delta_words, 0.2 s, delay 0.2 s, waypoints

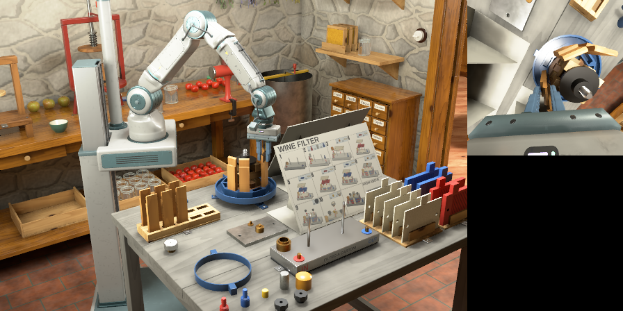R 91 723 1800, 0 100 0, -93 0 37, 20. Base. Camera 882, -1 37 93, 100 2 0

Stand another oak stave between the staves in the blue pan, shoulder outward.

R left 1 up 19 tipaway 0 B500500500
